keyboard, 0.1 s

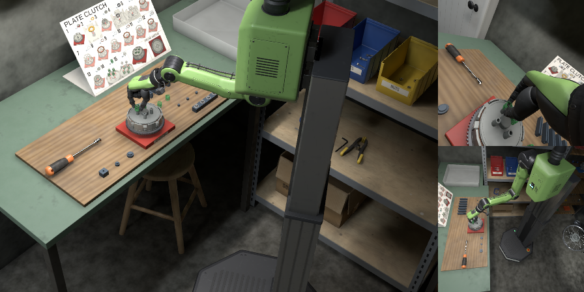R -231 1338 1603, -12 99 3, -93 -13 35, 4, tips 15 32 125, 16 59 126, 6 44 64, -10 42 58. Base. Camera 2317, 3 69 73, 100 -4 0

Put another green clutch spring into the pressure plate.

> a1 f1 k1 e1 l2 x4
